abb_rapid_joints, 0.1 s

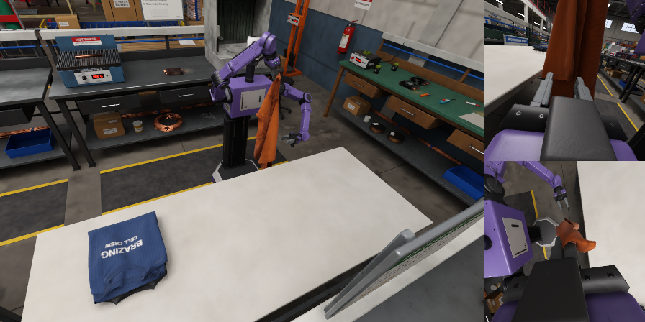R joints 137 18 101 59 12 -142 30, 409 -30 1397, 0 41 -91, 100 1 0, 7. L joints 18 70 124 105 164 67 29, 407 160 894, 16 -97 16, -99 -17 -1, 44. Torso joints 729. Base. Camera 1482 -787 1909, -65 36 -67, 43 90 7
T_ROB_R: MoveAbsJ [136.6,17.8,101.0,58.6,11.7,-142.0,30.2], vmax, fine, tool0;
T_ROB_R: g_MoveTo 7.0;
T_ROB_L: MoveAbsJ [17.8,69.7,124.1,104.6,163.8,67.0,29.3], vmax, fine, tool0;
T_ROB_L: g_MoveTo 43.9;
Set_torso [729.1];
Set_base [0.0,0.0,0.0];

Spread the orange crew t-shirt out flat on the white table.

T_ROB_R: MoveAbsJ [136.6,17.7,101.1,58.5,11.7,-141.9,30.2], vmax, fine, tool0;
T_ROB_R: g_MoveTo 7.9;
T_ROB_L: MoveAbsJ [7.2,66.1,131.6,106.6,165.0,64.6,25.5], vmax, fine, tool0;
T_ROB_L: g_MoveTo 38.9;
Set_base [0.2,0.0,0.0];
